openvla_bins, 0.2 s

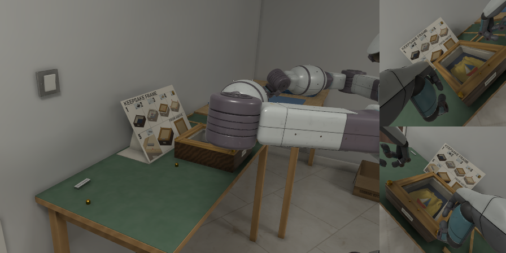R 277 -6 1499, -4 94 33, -97 -11 21, 4, tips 24 40 133, 27 75 135, 9 55 88. L 146 71 1278, -4 94 35, 74 26 -62, 3, tips 24 -41 133, 27 -74 135, 9 -55 88. Base. Camera 637, 3 -94 -34

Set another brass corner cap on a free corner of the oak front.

116 127 123 128 128 127 33 128 127 128 128 129 128 128 127 129 108 129 114 127 124 126 31 128 129 128 128 127 128 128 129 129 128 128 128
